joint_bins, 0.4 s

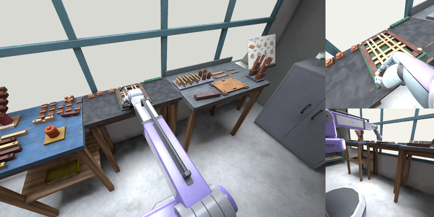R joints -3 93 108 7 -49 67, 793 97 875, 35 66 -67, 69 -66 -30, 0, tips 14 39 121, 15 65 122, 7 32 70, -8 29 64, -17 31 56. Torso joints 502. Base. Camera 32 138 1487, 67 -30 -68, -41 -91 0

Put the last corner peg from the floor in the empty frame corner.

128 127 128 128 129 128 0 128 128 128 128 128 128 128 128 128 128 128 128 128 128 128 128 128 128 128
